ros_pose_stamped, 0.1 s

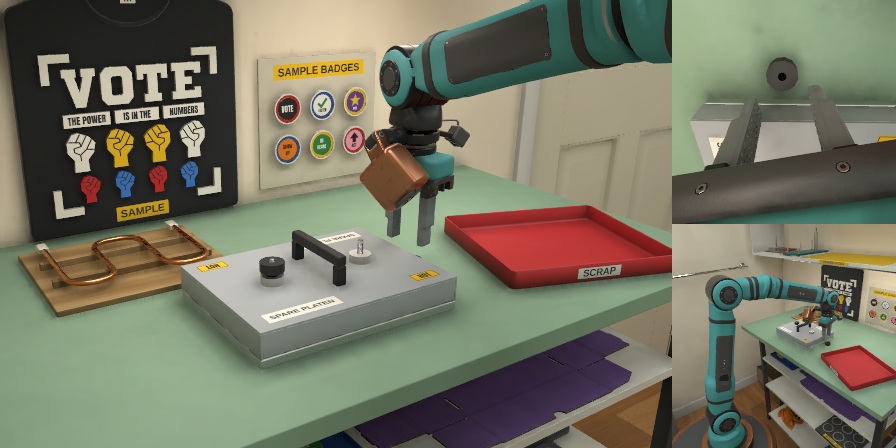R 700 -60 62, 0 0 -100, -97 -24 0, 43. Camera -69 590 432, 78 -53 -34, -56 -83 2
pose: {position: {x: 0.6999, y: -0.0602, z: 0.0618}, orientation: {x: -0.789, y: 0.615, z: 0.000, w: 0.001}}
gripper: {position: 0.0429}

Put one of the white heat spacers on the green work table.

pose: {position: {x: 0.6946, y: -0.0306, z: 0.0839}, orientation: {x: -0.726, y: 0.688, z: 0.000, w: 0.001}}
